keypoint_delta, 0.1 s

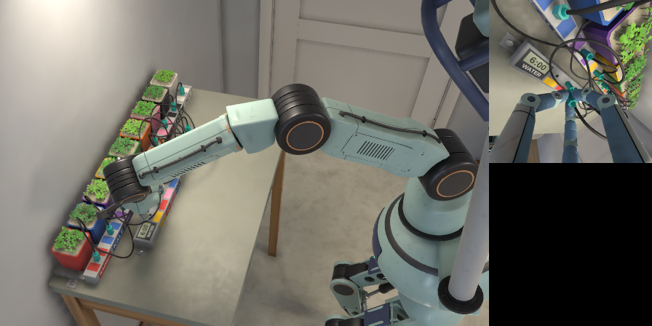R -237 960 749, -4 86 50, -7 -50 86, 7, tips 0 -12 144, 9 6 145, -10 6 145. Base. Camera 1909, 0 74 67, 100 0 0

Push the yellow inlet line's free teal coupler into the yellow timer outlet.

R500501500502514474498484525t500527481i462480463m538481463 B500500500
